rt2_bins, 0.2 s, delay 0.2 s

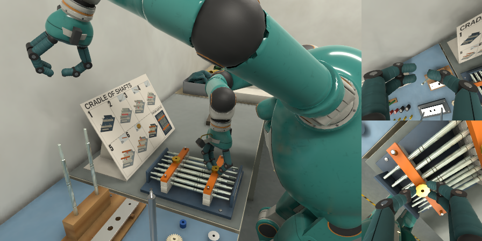R 281 171 84, 1 -1 -100, 85 -53 1, 20, tips 0 -19 145, 12 17 146, -12 19 146. L 615 410 411, 51 10 -86, -43 -83 -35, 19, tips 0 18 129, 12 -17 131, -12 -17 130. Base. Camera 153 796 554, 34 -83 -43, -93 -38 1

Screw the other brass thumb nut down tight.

0 128 128 128 129 129 103 244 128 126 129 128 129 129 128 129 129 128 128 128 128 128 128 217 128 128 128 128 128 128 128 128 128 128 128 128
